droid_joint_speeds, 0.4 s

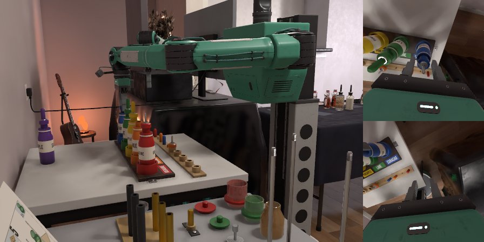R joints 96 67 -85 125 -82 97 -107, 453 -309 235, -1 0 -100, -24 -97 0, 33. L joints 88 -6 -88 66 87 -91 72, 602 -160 161, 0 0 -100, 0 -100 0, 44. Torso joints 619. Base. Camera 824 1175 368, -33 -92 -20, -94 34 -1

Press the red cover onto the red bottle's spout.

[0.01, 0.04, 0.01, -0.01, 0.01, 0.02, -0.05, 0.70, 0.03, 0.00, 0.02, 0.00, 0.02, -0.03, 0.00, 0.60, 0.003, 0.000, 0.000, 0.000]
